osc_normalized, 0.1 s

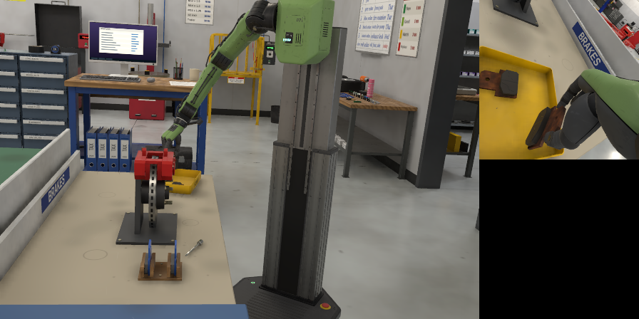R 104 -560 118, -1 -7 -100, 99 -14 0, 28, tips 16 17 124, 15 74 125, 6 45 63, -10 43 55. Base. Camera 1859 726 679, -85 -45 -25, -48 87 6

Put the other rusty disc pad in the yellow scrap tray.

[-0.001, -0.001, -0.063, -0.049, 0.007, 0.005, 0.74, 0.000, 0.000, 0.000, 0.000, 0.000, 0.000, 0.000, 0.000, 0.000, 0.000, 0.000, 0.000, 0.000, 0.000, 0.000]
